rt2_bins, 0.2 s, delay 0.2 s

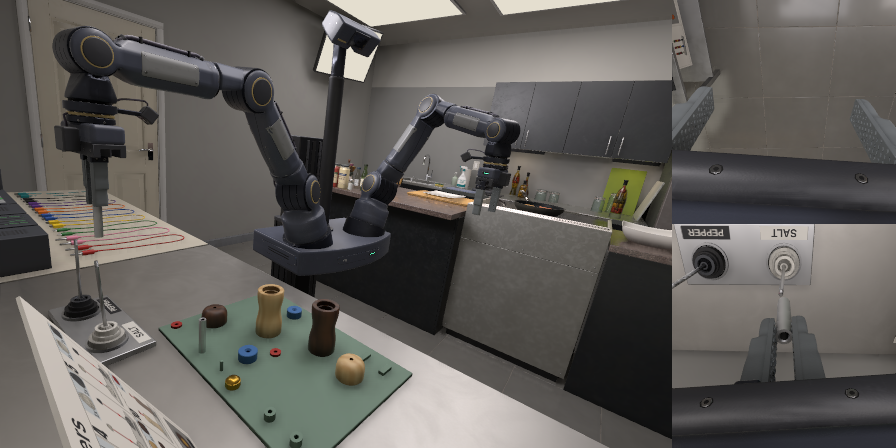R 173 -727 1151, 0 0 -100, 98 21 0, 12. L 483 167 1139, 0 0 -100, 0 100 0, 110. Base. Camera 837 -842 1291, -67 70 -25, 70 70 11

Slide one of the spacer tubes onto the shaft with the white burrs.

0 126 125 118 128 128 128 238 128 128 128 128 128 128 0 128 128 128
